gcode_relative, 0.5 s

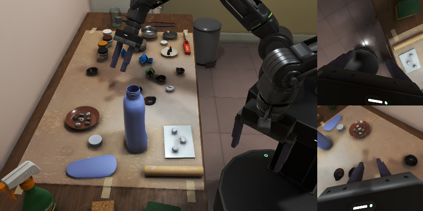R 334 -708 94, 61 7 -79, 10 -99 -1, 43. L 460 -45 180, 0 0 -100, 0 -100 0, 110. Camera 1007 99 781, -57 -50 -65, -66 75 0

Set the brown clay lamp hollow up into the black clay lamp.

T1 G91 G1 X-5.4 Y35.3 Z-10.2 A-0.4 B4.8 C-0.1 S69.7
